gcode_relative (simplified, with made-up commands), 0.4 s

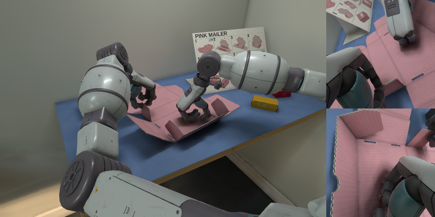R 795 30 -6, -7 -33 -94, 25 91 -33, 0, tips 24 25 133, 29 40 103, 10 44 100. L 890 228 49, -3 9 -100, -36 93 9, 0, tips 24 -46 133, 28 -66 135, 8 -54 88. Base. Camera 128 387 541, 80 -26 -54, -31 -95 0

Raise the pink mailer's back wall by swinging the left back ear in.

T1 M100 (middle) -3.9 -2.5 5.7
T2 G91 G1 X-6.5 Y-4.3 Z7.1 A-0.1 B-1.3 C-0.2 S0.0
T2 M100 (middle) 0.1 0.0 -4.3
